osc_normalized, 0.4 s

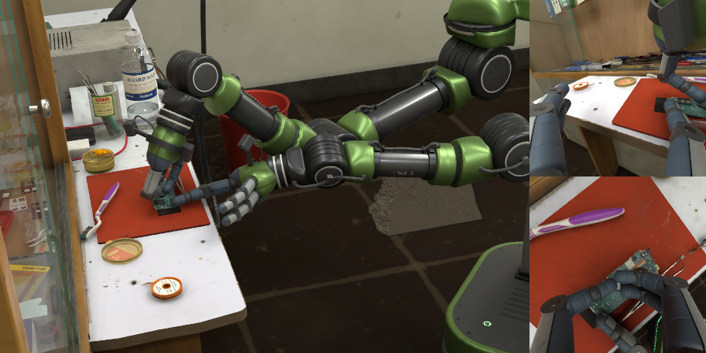R 688 -598 760, -6 -35 -94, -97 -18 13, 0, tips 0 -9 130, 12 5 129, -12 10 131. L 720 -475 782, 95 -31 -4, -31 -92 -23, 126, tips 0 76 145, 12 -74 147, -12 -74 147. Camera 1701 282 1493, -74 -48 -47, -51 86 -5

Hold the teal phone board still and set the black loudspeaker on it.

[-0.007, 0.001, 0.003, 0.000, 0.000, 0.000, 0.85, 0.000, -0.042, 0.005, 0.000, 0.037, 0.000, 0.000, 0.040, 0.008, 0.000, 0.000, 0.000, 0.000, 0.000, 0.000, -1.00, 0.000, -0.009, 0.002, 0.000, 0.000, 0.000, 0.000, 0.000, 0.000]
